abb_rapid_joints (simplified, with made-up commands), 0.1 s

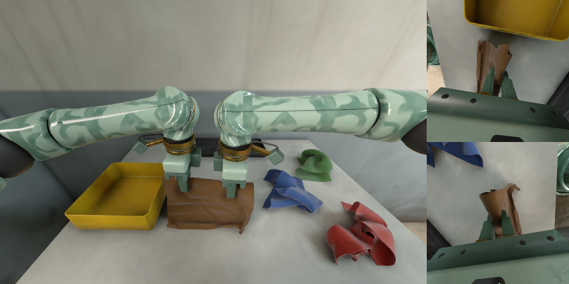R joints 125 21 -98 103 139 -103 28, 481 -46 938, 1 0 -100, -100 9 -1, 15. L joints 115 25 -86 102 140 -119 23, 497 75 941, 0 0 -100, 100 -8 0, 15. Torso joints 189. Base. Head 0 32. Camera 226 0 1243, 85 0 -52, 0 -100 0
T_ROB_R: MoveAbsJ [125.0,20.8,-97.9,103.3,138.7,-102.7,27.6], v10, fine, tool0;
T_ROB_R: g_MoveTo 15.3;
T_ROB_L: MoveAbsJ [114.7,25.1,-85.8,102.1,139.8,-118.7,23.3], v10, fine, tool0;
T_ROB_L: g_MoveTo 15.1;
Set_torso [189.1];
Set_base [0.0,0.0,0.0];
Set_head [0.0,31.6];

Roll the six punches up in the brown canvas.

T_ROB_R: MoveAbsJ [126.2,20.4,-97.5,101.4,140.8,-104.0,26.7], v80, fine, tool0;
T_ROB_R: g_MoveTo 9.0;
T_ROB_L: MoveAbsJ [116.2,24.7,-85.7,100.3,141.6,-119.7,22.4], v80, fine, tool0;
T_ROB_L: g_MoveTo 7.6;
Set_head [-0.1,31.6];
